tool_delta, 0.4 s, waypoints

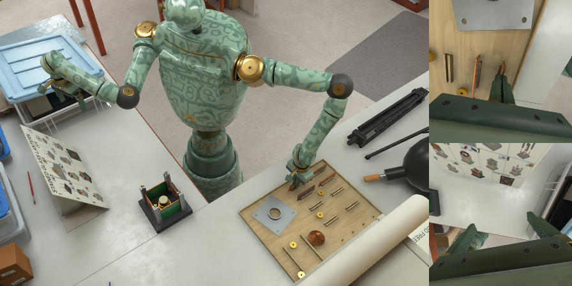R -610 1021 1064, 0 100 0, -87 0 50, 110. L 319 1312 848, -1 100 0, -56 -1 83, 2. Base. Camera 2142, -2 77 64, 100 2 0

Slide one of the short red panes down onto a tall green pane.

R500501500 L541515442500500500498 B500500500
